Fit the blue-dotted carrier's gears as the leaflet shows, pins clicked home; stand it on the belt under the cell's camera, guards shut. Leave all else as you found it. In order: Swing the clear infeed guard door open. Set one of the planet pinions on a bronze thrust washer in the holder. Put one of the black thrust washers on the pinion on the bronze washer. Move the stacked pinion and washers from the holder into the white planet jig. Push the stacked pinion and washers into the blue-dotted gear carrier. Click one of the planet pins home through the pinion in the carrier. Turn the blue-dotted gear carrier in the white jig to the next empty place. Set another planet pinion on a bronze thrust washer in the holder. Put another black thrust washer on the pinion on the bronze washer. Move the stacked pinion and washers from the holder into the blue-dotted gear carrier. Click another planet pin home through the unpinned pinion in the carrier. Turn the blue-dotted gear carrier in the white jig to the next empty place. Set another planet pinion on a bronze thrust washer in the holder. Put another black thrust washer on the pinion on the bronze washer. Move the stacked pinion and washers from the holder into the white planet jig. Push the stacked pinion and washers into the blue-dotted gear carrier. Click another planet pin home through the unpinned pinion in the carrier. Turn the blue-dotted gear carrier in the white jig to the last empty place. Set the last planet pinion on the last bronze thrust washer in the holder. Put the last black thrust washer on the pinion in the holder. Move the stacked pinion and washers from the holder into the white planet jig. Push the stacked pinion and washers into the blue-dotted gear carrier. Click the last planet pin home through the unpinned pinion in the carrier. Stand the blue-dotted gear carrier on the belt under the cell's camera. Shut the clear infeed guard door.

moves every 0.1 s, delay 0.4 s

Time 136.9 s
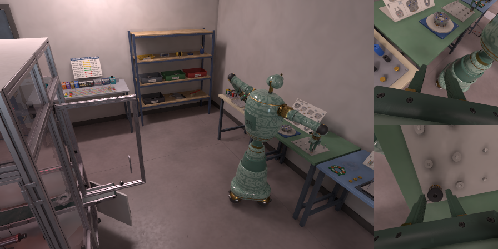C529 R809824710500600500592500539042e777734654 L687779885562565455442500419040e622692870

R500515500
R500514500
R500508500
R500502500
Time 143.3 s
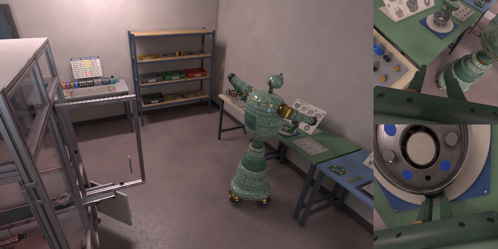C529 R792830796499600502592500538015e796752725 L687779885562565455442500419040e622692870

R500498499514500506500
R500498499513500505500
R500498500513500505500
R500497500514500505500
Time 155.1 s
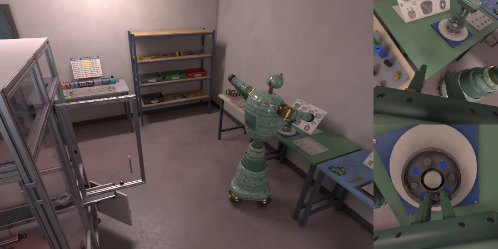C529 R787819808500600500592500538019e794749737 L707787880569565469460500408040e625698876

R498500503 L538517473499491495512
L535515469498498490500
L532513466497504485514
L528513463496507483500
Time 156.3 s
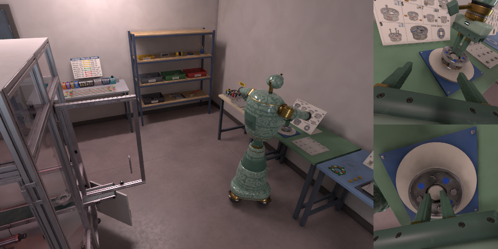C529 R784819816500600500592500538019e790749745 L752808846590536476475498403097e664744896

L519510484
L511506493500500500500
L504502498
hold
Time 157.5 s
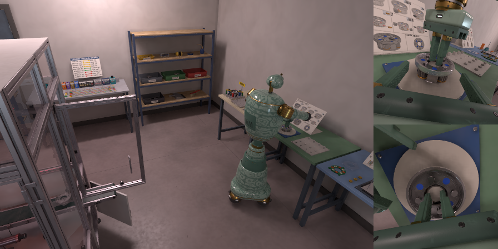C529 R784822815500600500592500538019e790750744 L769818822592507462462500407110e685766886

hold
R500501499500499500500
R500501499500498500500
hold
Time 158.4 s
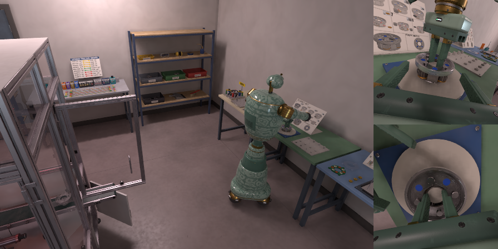C529 R784823815500600500592500540026e790751744 L769818822592507462462500407110e685766886

R499480500
R499478500
R499479500
R499481500
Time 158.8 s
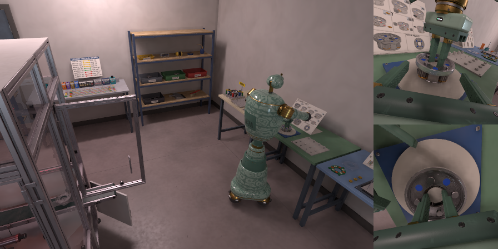C529 R784823815500600500591500540026e790750744 L769818822592507462462500407110e685766886

R499486500
R499490500
hold
hold
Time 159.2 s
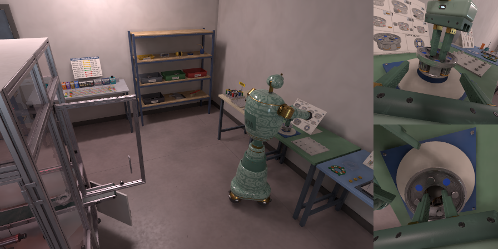C529 R785816815500600500591500541026e791747744 L769818822592507462462500407110e685766886

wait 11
L507501496
L516502492501499500500
L520502490
L519502490501499500500
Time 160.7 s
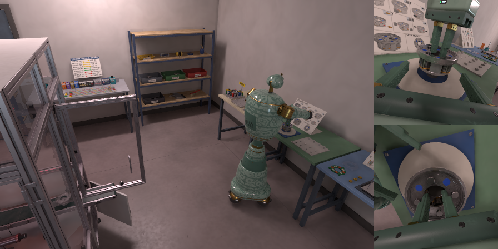C529 R784815815500600500591500541026e792746744 L769818822592507462462500407110e685766886

L520501490500499500500
L520500491
L519499491
L518499491
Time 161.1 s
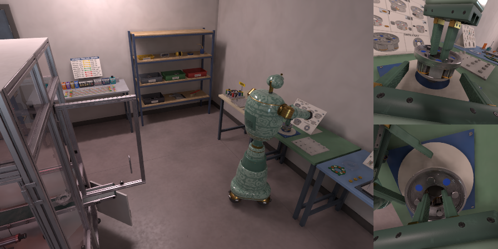C529 R785815815500600500591500541026e792746744 L776819819593507463463501407110e689768883

L514499493
L510497495
hold
hold
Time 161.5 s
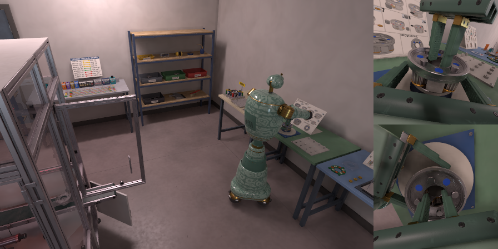C529 R785815815500600500591500541026e792746744 L785820816593507464464500407110e696771879

hold
L499499499500500500475
hold
hold
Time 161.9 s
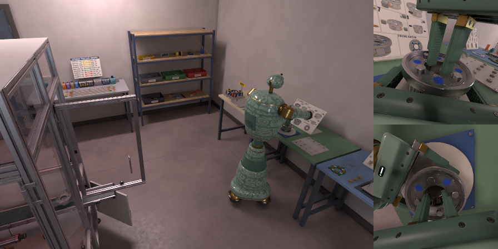C529 R785815815500600500591500541026e792746744 L789819814593507464464501407110e699772877

L499499500
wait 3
R499495500500500500493
R499497500
R498499499
R497500499
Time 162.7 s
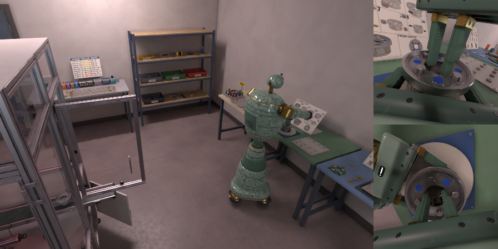C529 R785815815500600500591500541026e792746744 L789819814593508464464501407099e699772877

R498485499
R499468499
R499462496e508481495
R499463493501500500503 Le503497502
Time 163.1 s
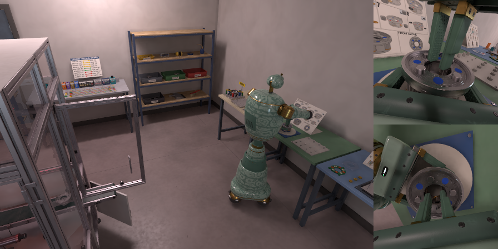C529 R785814816500600500591500541019e792745744 L789821814593509464464500407099e699772877

R501468488505502501500 L500491499
R502471483510504502500 L500487499
R502477476514506502500 L499485500
R503480472516506502504 L499483500
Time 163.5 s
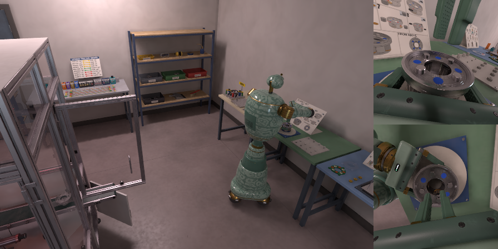C529 R784802815500600500591500541019e794739743 L789820814593509464464500407099e699772877

R504482470517506503500 L499476499
R504481470517506503500 L499472499500500499500
R503481469517506503500 L499471499
R503482469517506503505 L499471500500499498500
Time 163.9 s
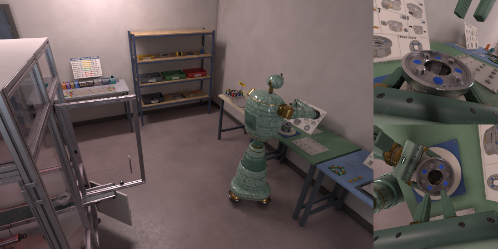C529 R786790807499598517594495534026e800737728 L789817814593509464464500407099e699771879

R504482469517506503500 L500467504499493498500
R504481469517506503503 L501463508499488498500
R504480469517506503500 L500460511500485498500e498498502
R505480469517506503500 L499459512500483498500e501500500
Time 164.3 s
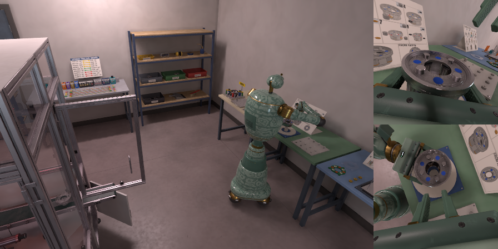C529 R788782794497591542597492524031e800741703 L789807814593509464464501407099e698767882

R505480469517506503500 L499458513500482498500e502503497
R505479469517506503505 L499457513500482498500e504506494
R504479469517506503500 L499457512500483498500e506509491
R505480468518506503500 L499457512500483498500e509512488
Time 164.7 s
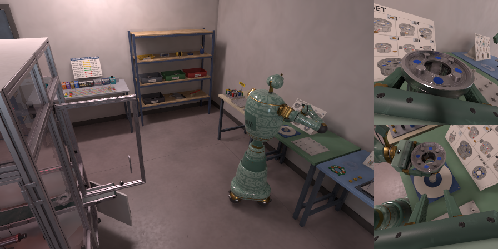C529 R791773781498577564599491513034e792745677 L789793819598509483483501401099e696765884

R505481470517506502500 L499460512500483498500e511513485
R504481472515505502505 L498462511500484497500e512513483
R504482475514504502500 L498466510500486497500e512513483
R506485478513505502500 L498469509500488498500e513512483
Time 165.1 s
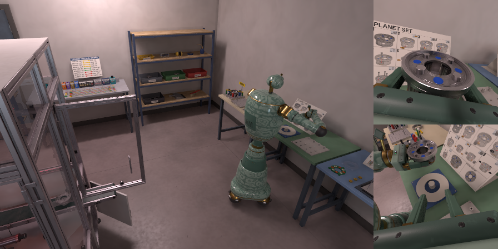C529 R793765768502559581600494502039e777739655 L789777825599509510510501401099e698767882

R507487478512505502500 L498471508501488498500e514511481
R506489482509504501500 L498476505501491498500e511508484
R503494490 L499486501e506504492
R500499497501501500500 L499494500500499498500e502501499
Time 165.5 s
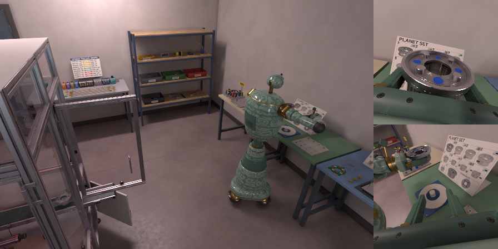C529 R795757756506540591600498495044e762723642 L788763830594509532533501405099e702773875

Le501500501
hold
hold
hold
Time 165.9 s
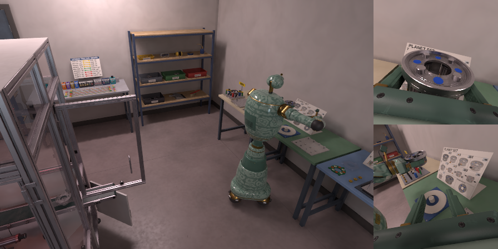C529 R797754750510531595599500490044e755716639 L788757832590508542542501409099e706777869

R497499499
hold
R498498499
hold
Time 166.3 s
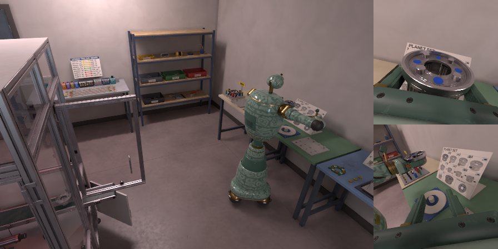C529 R797754751510531594599500489044e755716639 L788757832590508542542500409099e706777869

hold
hold
B499502504
B498505510
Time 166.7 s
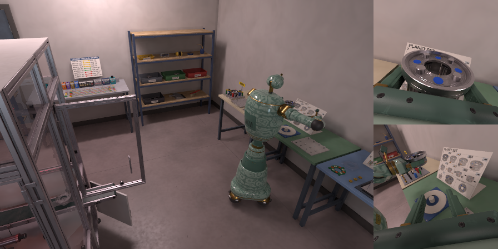C529 R797753750510531594599500489044e755716639 L788757832590508542542500409099e706777869

B496509517
B494512524
B493515531
B491519538
L498496499501500498500 B489522545
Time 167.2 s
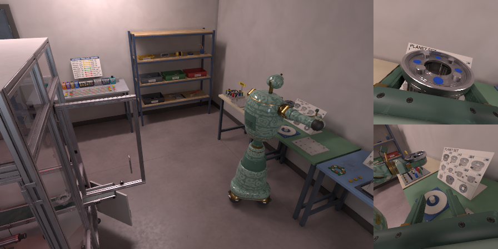C529 R797754752509531595600500491044e755716640 L787757834590508543543500410099e704777870

R497499500 B488525551
L497495500 B486528557
B484530561
B483533566
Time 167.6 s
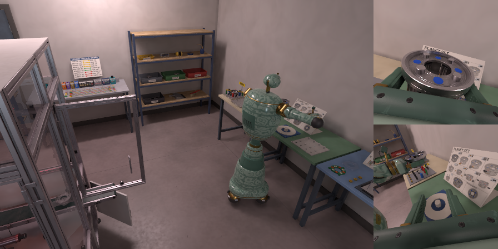C529 R792754767500531595600500500044e761716651 L774757847586508551551500414099e689777875

B483534570
B481536574
B480538578
B479539580
